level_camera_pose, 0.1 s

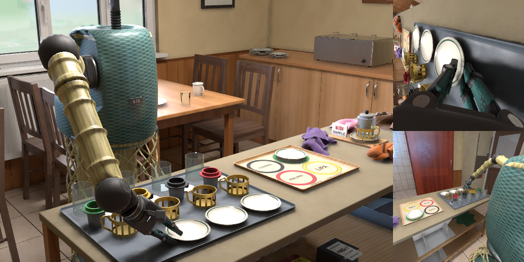R -75 639 1172, 56 70 45, -54 72 -44, 16. Base. Camera 669, 0 29 96, 100 1 0
R481660543556570545446572456016 B500500500

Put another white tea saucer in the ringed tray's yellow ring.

R481660543556569545446572457000
